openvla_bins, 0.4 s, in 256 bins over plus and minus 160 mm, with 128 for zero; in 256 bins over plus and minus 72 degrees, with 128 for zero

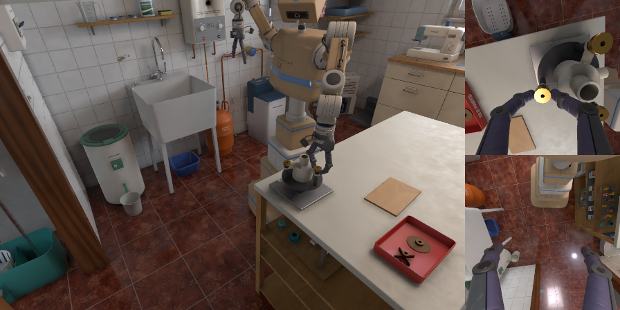R 34 -509 1349, 5 83 55, 39 49 -78, 126, tips 0 -74 146, 0 74 147. L 306 46 917, 4 84 54, -41 -48 77, 22, tips 0 20 146, 0 -19 147. Base. Camera 702, -5 -84 -55

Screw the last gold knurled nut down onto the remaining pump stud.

128 128 128 128 128 128 255 128 128 128 128 128 128 128 128 128 125 72 91 63 128 132 129 128 122 129 128 128 128
